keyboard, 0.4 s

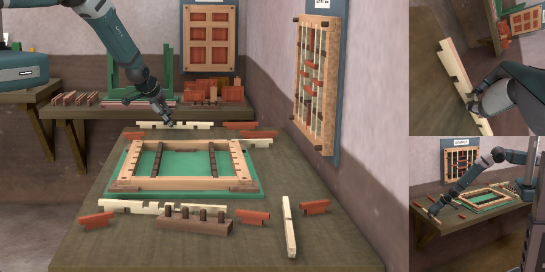R -113 392 1903, 51 86 -1, 2 0 100, 1, tips 15 36 125, 16 60 125, 7 43 74. Base. Camera 413, 0 22 97, 100 -1 0

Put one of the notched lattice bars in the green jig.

> r18 s1 x1 thumb 0 6 -2 index 1 -7 -2 middle 0 0 -4
